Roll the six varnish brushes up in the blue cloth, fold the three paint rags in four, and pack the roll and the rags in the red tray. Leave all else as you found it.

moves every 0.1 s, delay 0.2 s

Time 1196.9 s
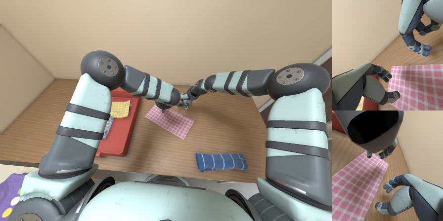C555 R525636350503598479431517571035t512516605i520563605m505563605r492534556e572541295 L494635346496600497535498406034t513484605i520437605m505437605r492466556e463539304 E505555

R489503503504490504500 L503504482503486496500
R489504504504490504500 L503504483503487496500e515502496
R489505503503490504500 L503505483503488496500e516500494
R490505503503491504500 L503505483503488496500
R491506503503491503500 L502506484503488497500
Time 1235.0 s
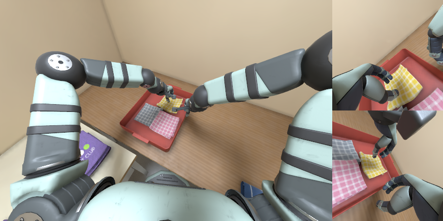C555 R529622330497600491509509599027t513520604i520559605m506559605r492534555e559517280 L506624355513599494465499406026t513480604i520441605m505441605r492466555e437541306 E505555

R509502488503494503500 L500500464500495501500
R508502488503494503500 L500500465500495501500
R508502489503495503500 L500499466500495501500
R508501490503495503500 L501499466500495501500
R507502490502495503500 L501500467500496501500e515493497
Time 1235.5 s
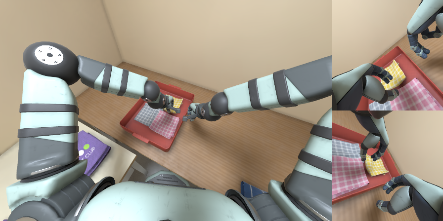C555 R533623325492600496497504600027t513520604i520559605m506559605r492534555e571517278 L506624337512599496474499403026t513480604i520441605m505441605r492466555e439534303 E505555

R506502491502496502500 L500500471500496501500e515495497
R503501495 L500500482
hold
R499499499
hold
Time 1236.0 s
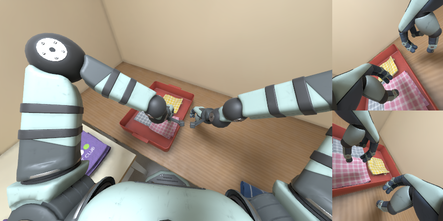C555 R536624321488599499490500600027t513520604i520559605m506559605r492534555e580519276 L506624323511599497480499402026t513480604i520441605m505441605r492466555e446530301 E505555

L499499499
hold
R499499499
R498499499
hold
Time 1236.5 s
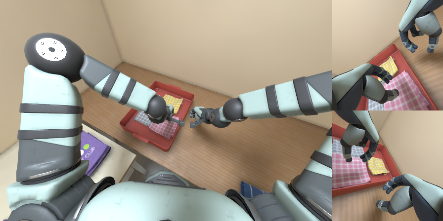C555 R536623321488599499490500600027t513520604i520559605m506559605r492534555e580519275 L506624323511599497480499402026t513480604i520441605m505441605r492466555e446530301 E505555

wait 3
Rt500497501i500504501m500502501r500499501
Rt500488502i500514502m500509502r499498512
Rt500478501i499522501m499520502r499507532
Rt500475498i498522498m498523500r498538544
Rt500481497i498516497m498521498r499552534
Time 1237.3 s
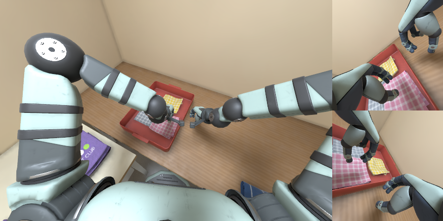C555 R536623321489599499490500600035t512516606i520564607m506562606r492532559e580519276 L506624323511599497480499402026t513480604i520441605m505441605r492466555e446530301 E505555

Rr499544514
Rr499525500
Rr500512498
Rm500501500r500506499
Ri500501500 Lt500504501i500496501m500498501r500500501
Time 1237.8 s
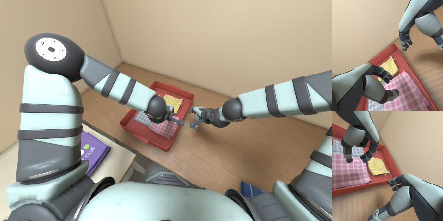C555 R536623321489599499490500600081t512490603i518588605m504589605r490584603e580519276 L506624323511599497480499402026t513480604i520441605m505441605r492466555e446530301 E505555

Lt499513502i500486502m500490502r500502512
Lt500523500i499476500m499480501r498490535
Lt500526498i498476498m498477500r497463545
Lt500519497i498483497m498479498r497448533
Lr499458513
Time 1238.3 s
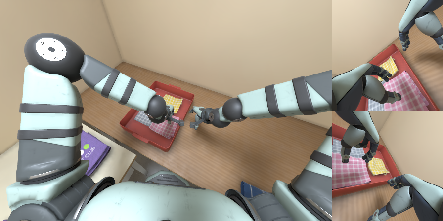C555 R536623321489599499490500600081t512489603i518588605m504590605r490590602e580519276 L506624323511599497480499402049t512491606i520427607m505432607r492468570e446530301 E505555

Lt500504499r501475500
Lr501488498
hold
Lr500498499 B497496497
B491488491
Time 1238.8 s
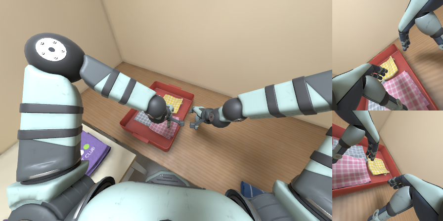C555 R536623321489599499490500600081t512489603i518588605m504590605r490590602e580519276 L506624323511599497480499402081t512510603i518411604m503411605r490412603e446530301 E505555

B485479484
R504499496501499501500 B480471478
B474464473
R502500498500500501500 B469458469
B466454465
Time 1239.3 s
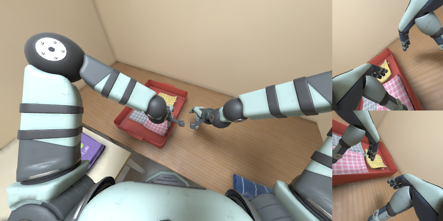C555 R537623320489599499490500599081t512489603i518588605m504590605r490590602e582519274 L506624323512599497480499402081t512511603i518411604m503411605r490410602e448529300 E505555

B463451462
B461449460
B460447459
B461448459
B462449460
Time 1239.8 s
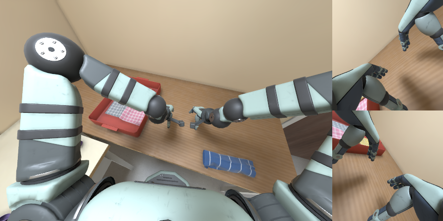C555 R536623321488599499490500599081t512489603i518588605m504590605r490590602e581519275 L506624323511599497480499402081t512511603i518411604m503411605r490410602e447530300 E505555

B465452463
B468456466
B472462470
B476468475
B482476481
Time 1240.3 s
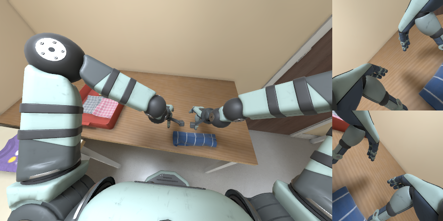C555 R535624321487599499490500599081t512489603i518588605m504590605r490590602e580520276 L505624324511599497480499402081t512511603i518411604m503411605r490410602e445530301 E505555

B488483487
B494492494
hold
hold
hold
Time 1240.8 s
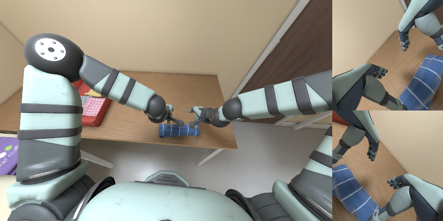C555 R535624322487599499490500599081t512489603i518588605m504590605r490590602e579520277 L505624324511599497480499402081t512511603i518411604m503411605r490410602e445530302 E505555

hold
hold
hold
hold
hold
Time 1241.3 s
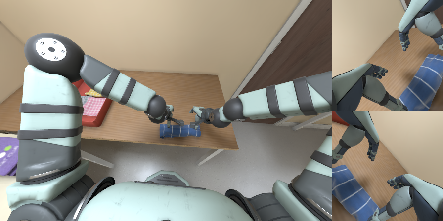C555 R536623321488599499490500599081t512489603i518588605m504590605r490590602e581520276 L506624323511599497480499402081t512511603i518411604m503411605r490410602e446530301 E505555

R499506499500499500500 L499506498500499500500
R500513498 L499513496500498500500
R501518498500498500500 L500518495500498500500
R500520498500497500500 L500520495500498500500
R500521498500498500500 L500521495501498500500
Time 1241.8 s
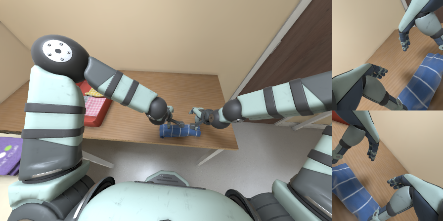C555 R536626321488599499489500599081t512489603i518588605m504590605r490590602e582522278 L506626323511599497482499402081t512511603i518411604m503411605r490410602e449531302 E505555

R500521498500498500500 L500521495501497499500
R500520498500498500500 L499521495500497499500
R500520498500498500500 L499520495500497500500
R500518498501498500500 L499518496
R500515498501498500500 L500515496500498500500
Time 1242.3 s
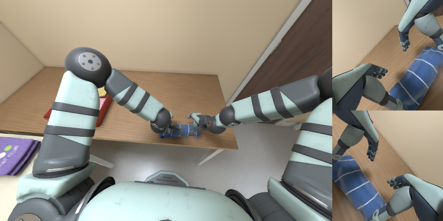C555 R536638320488599498484500599081t512489603i518588605m504590605r490590602e583531285 L506638321512599498486500401081t512511603i518411604m503411605r490410602e456539305 E505555

R500508499 L500508497
R499502499 L499502498
hold
hold
hold
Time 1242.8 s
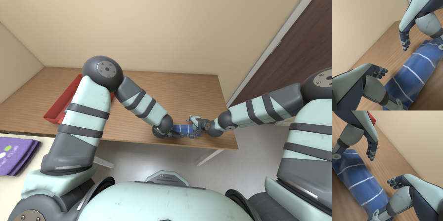C555 R536645320488599498482499598081t512489603i518588605m504590605r490590602e584538288 L506645319512599498489500401081t512511603i518411604m503411605r490410602e460544307 E505555

L500499499
R500501499 L500500499
R500503499 L500503499
R500504499 L500505499
R499505499 L499505499
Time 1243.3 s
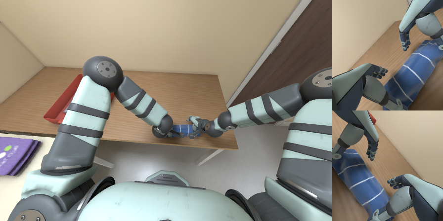C555 R536645320488599498482500598081t512489603i518588605m504590605r490590602e585538288 L506645319512599498489500401081t512511603i518411604m503411605r490410602e460544307 E505555

R499505499 L499505499
R499505499 L500505499
R500504499 L500505499e499508503
R500504499499499500500 L499505499
R499505499 L499505499
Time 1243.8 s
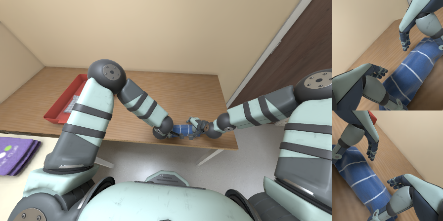C555 R537648320488599498482500598081t512489603i518588605m504590605r490590602e585540290 L506648319512599498489499401081t512511603i518411604m503411605r490410602e461546308 E505555

R499505499500500499500 L500505498501500500500
R499505499 L500505498
R500505499 L499505499
R500505499 L499505499
R499505499 L500505499
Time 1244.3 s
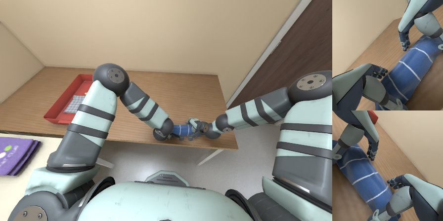C555 R537651319489599497481500598081t512489603i518588605m504590605r490590602e584543291 L506651319512599499489500401081t512511603i518411604m503411605r490410602e462550309 E505555

R499503499 L500503499
L499501499
hold
hold
hold
R499500499
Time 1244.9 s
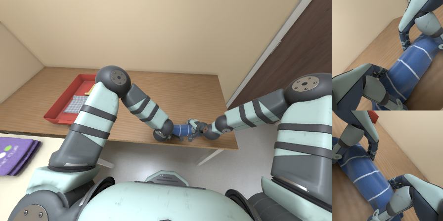C555 R537653319489599497481500598081t512489603i518588605m504590605r490590602e584545292 L506653319512599499489500401081t512511603i518411604m503411605r490410602e463551309 E505555

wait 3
Rt500503501i500497501m500496500r500497500 Lt500497501i500503501m500504500r500504500
Rt500505501i500495501m500495500r500495500 L499500499t500495501i500505501m500506500r500506500
Rm500495500r500495500 Lm500506500r500506500
Rt500505501i500498500m500495500r500495500 Lt500495500i500505500m500506500r500506500
Rt500506500i500501499m500495500r500495500 L499499499t500494500i500505500m500506500r500506500
Ri500502499m500495500r500495500 Lt500494500i500505500m500506500r500506500
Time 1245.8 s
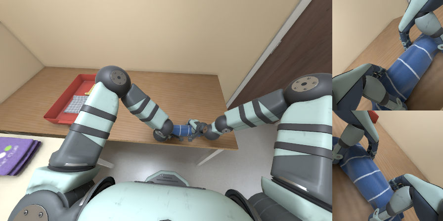C555 R537653319489599497481500598077t512494604i518582606m504585605r490585602e584545292 L506653319512599499489500401078t513506604i518416605m503416605r490416602e463552309 E505555

Rt500504500i500503499m500495500r500495500 Lt500494500i500505500m500506500r500506500
Rt500505500m500495500r500495500 Lt500494500i500505500m500505500r500506500
Rt500505500i500507498m500495500r500495500 Lt500494500i500505500m500505500r500506500
Rt500505500m500495500r500495500 Lt500494500i500505500m500505500r500505500
Rt500505500m500495500r500495500 Lt500494500i500505500m500505500r500505500
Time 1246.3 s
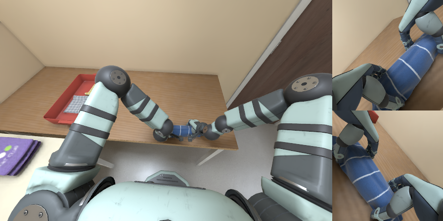C555 R537653319489599497481500598065t512501605i518580607m504577605r490578602e584545292 L506653319512599499489500401061t513498604i517424605m503425605r490425602e463551309 E505555

Rt500505500m500495500r500495500 Lt500495500i500505500m500505500r500505500
Rr500495500 Lt500495500i500505500m500505500r500505500
R500499499i500503499m500495500r500495500 Lt500499500i500505500m500505500r500505500
Rt501500500r500495500 Lt500499500i500505500m500505500r500505500
Rm500495500 Li500505500m500505500r500505500
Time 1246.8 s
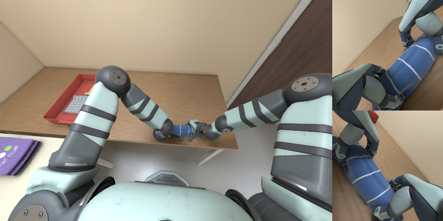C555 R537653319489599497481501598062t512504604i518584606m504574605r490571602e584545292 L506653319512599499489500401053t513495604i518428605m503429605r490432602e463551309 E505555

Rt500501500m500495500r500495500 Lt500498500i500505500m500505500r500505500
Rt500501500m500495499r500495500 Li500505500m500505500r500505500
Rm500495499r500495500 Li500505500m500506500r500505500
Rm500495499r500495500 Li500505500r500505500
Rm500495500r500494500 Lt500497501i500505500m500506500r500506500
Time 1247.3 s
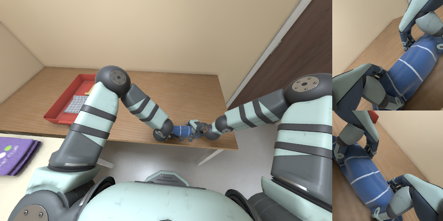C555 R537653319489599497481500598064t513501604i518585606m504570606r490567603e584545292 L506653319512599499489500401053t512499604i518432605m503433606r490437602e463551309 E505555

Rt499503500 Li500505499m500506499r500506499
Rm500495500r500494499 Lt500497500i500506499m500507499r500507499
Rm500495500r500493499 Lt500497501i500506500m500507499r500507499
Rm500494500 Lt500497500
Ri500501500m500499500r500508499 Li500505500m500501499r500501499
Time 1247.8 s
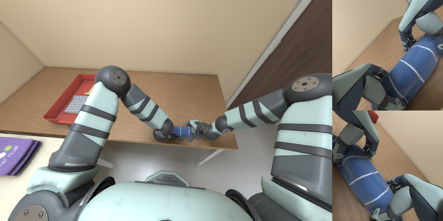C555 R537653319489599497481501598065t513499604i518586605m504567606r490564603e584545292 L506653319512599499489500401054t513503604i518436605m504437606r490441603e463551309 E505555

Rt500509501i500498501m500498499 Lt500497500i500507499
Rt500514500i500495501m500496498
Lt499494501i499504499m500503499
Lt499488501i499507498m500504499
Rt501511501i500501500m500493499r500498500 Lt499485501i499509498m500505499r500501500
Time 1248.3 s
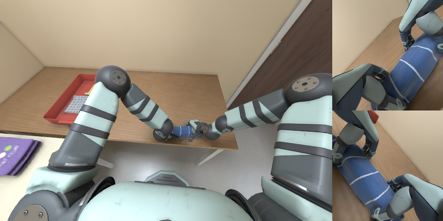C555 R537653319489599497481501598062t513501604i517583606m504568606r490570602e584545292 L506653319512599499489501401054t514504604i518437606m503439605r490442602e463551309 E505555

hold
hold
Lt500487501
Rr500501500
hold
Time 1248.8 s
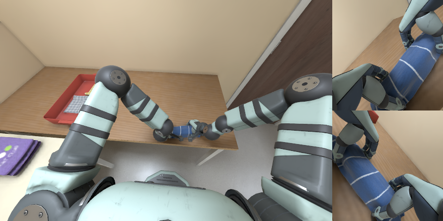C555 R537653319489599497481500598059t512503605i517580607m504570606r490569602e584545292 L506653319512599499489500401052t513502604i518436606m503439605r489442602e463551309 E505555

hold
Rr500499500
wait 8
R499500500
hold
hold
hold
hold
hold
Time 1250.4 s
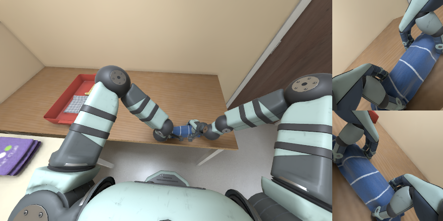C555 R537653320489599497481500598059t512503605i517580607m504570606r490569602e584545292 L506653319512599499489500401052t513503604i518436606m503439605r489442602e463551309 E505555

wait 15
Rt501511500
hold
R499498500 L500498499
R499496500 L500496499
R499495499 L499496499
R499494499 L499495499
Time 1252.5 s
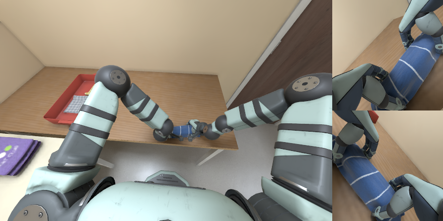C555 R537653320489599497481501598059t512503605i517580607m504570606r490569602e584545292 L506653319512599499489500401052t513503604i517436606m503439605r489442602e463551309 E505555

R499494500 L500494499
R499493500500501501500 L500493499
R498493500 L499492500499501499500
R499492500 L499492500
R498491500 L499491500
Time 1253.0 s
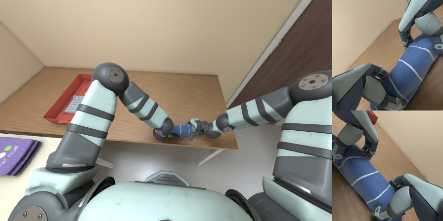C555 R537650320488599497482501598059t512504605i517580607m504569606r490569602e584542291 L506650319512599499489500401052t513502604i517436606m503439605r489442602e462549308 E505555

R499490500 L500490499
R499490500 L500489500
R498490500501501500500 L499489501
R498489501 L499490501500501500500
R498489501500501500500e500493496 L499490501
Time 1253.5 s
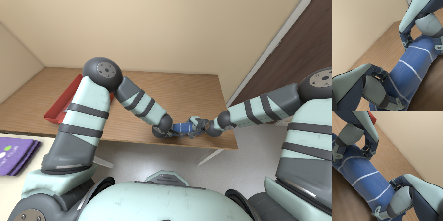C555 R536645320488599497482500598059t512504605i517580607m504569606r490569602e584538289 L506645320513599498488500401052t513502604i517436606m503439605r489442602e459545307 E505555

R498489501e501494496 L498489500
R499490501 L499489500
R499490500 L499490501
R499492500 L499493501
L499496500
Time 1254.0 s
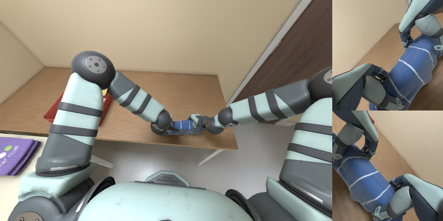C555 R536640321487599498483500599059t512504605i517580607m504569606r490569602e584534286 L505640321512599498487499401052t513502604i517437606m503439605r489442602e456540306 E505555

hold
hold
hold
R499499499
hold
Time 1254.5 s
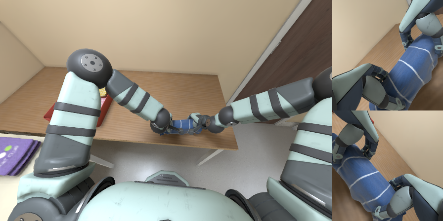C555 R536639321487599498483500599059t512504605i517580607m504569606r490569602e584533285 L505639322513599498487499401052t513502604i517437605m503439605r489442602e455539306 E505555

hold
hold
hold
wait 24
R496494500500502500500 L497494501500502500500
R493488501500504500500 L494488504501504500500
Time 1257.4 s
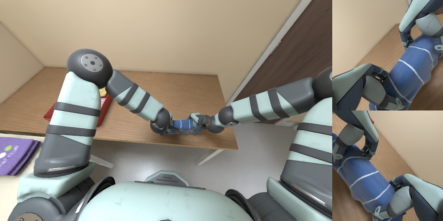C555 R536639321487599498483500599059t512504605i517580607m504569606r490569602e584533285 L505639322512599498487499401052t513502604i517437605m503439605r489442602e455539306 E505555

R491486502500504499500 L491486506501504500500
R490486502500504499500 L490486506500504500500
R490485502501504500500 L490485506500504500500e472496497
R490485502500505500500 L490485507500505500500e472497496
R489486503500505500500 L489486508500505500500e473495494
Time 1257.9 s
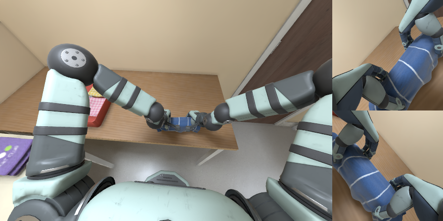C555 R533634323488599498489500599059t512504605i517580607m504569606r490569602e578527284 L502634324512599498482500402052t513502604i517437605m503439605r489442602e447535304 E505555

R487487503500505499500 L488486508500505500500e473497494
R486488503500505499500 L487487509500505500500
R485488503500506500500 L487489509500506500500
R485489504500506500500 L486489510501506500500
R484489504501506500500 L486489510501506500500
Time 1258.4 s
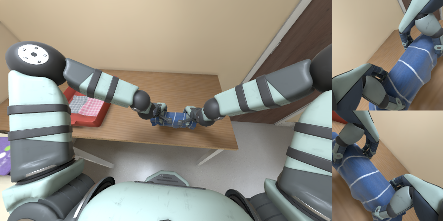C555 R526626325488599499498500600059t513504605i517580607m504569606r490569602e567521283 L496626329512599497473500404052t513502604i517437605m503439605r489442602e432533301 E505555

R484490504501506500500 L485490510500506500500
R483490504500506500500 L485490510500506500500
R482491504500506500500 L484490510500506500500
R482492504500506500500 L484490510500506500500
R482492504500506500500 L484491510500506500500
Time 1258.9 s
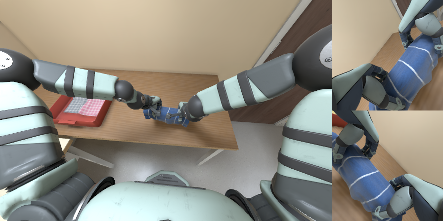C555 R518621328488599501510500600059t513504605i517580607m504569606r490569602e555517281 L488621336511599496462501408052t514502604i517437605m503439605r489442602e418534296 E505555

R483492504500506500500 L485492510500506500500
R483494504500505500500 L485494509500506500500
R483495504500505500500 L485495509500505500500
R483496504500505500500 L486495509500505500500
R484496504501505500500 L486495508500505500500
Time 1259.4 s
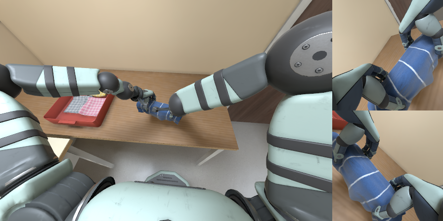C555 R507617331488599502520500598059t513504605i517580607m504569606r490569602e544517280 L479617342511599494451500413051t514502604i517437605m503439605r489442602e408536291 E505555

R485497503501504500500 L487496508500504500500
R487498502500504500500 L489497507500504500500
R493498501 L494498503
hold
R501499499 L501499499
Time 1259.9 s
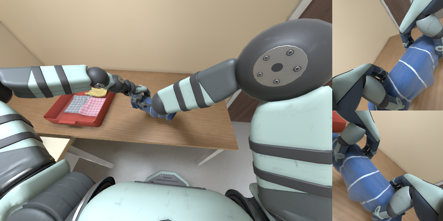C555 R498616333489599504529500596058t513504605i517580607m504569606r490569602e535519279 L471615347511599493444500417051t514502604i517438605m503439605r489441602e403538288 E505555

hold
hold
hold
Re504504505
Re510508511
